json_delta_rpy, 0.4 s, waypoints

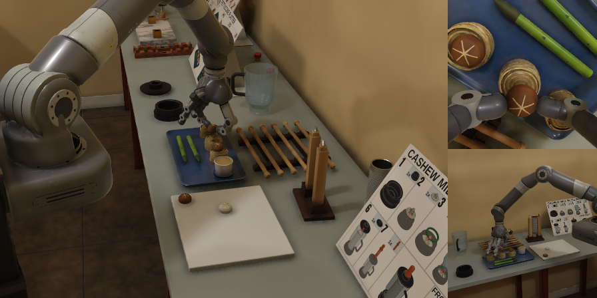R 613 369 873, -2 3 -100, -34 94 3, 28, tips 0 -27 157, 30 107 171, 0 24 160, -30 110 169. Base. Camera -104 -1016 1672, 42 77 -49, 88 -48 0

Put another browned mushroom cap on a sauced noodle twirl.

{"arm": {"position": {"x": 0.1, "y": -1.7, "z": -6.6}, "rotation": {"roll": 0.5, "pitch": -0.3, "yaw": 0.3}, "grip": 0.09, "thumb": {"thumb_x": 0.0, "thumb_y": 2.6, "thumb_z": -1.1}, "index": {"index_x": 0.0, "index_y": 0.2, "index_z": -0.2}, "middle": {"middle_x": 0.0, "middle_y": -3.5, "middle_z": -1.3}, "ring": {"ring_x": 0.0, "ring_y": 3.4, "ring_z": -2.7}}, "base": {"forward": 0.1, "left": 0.0, "turn_left": 0.0}}
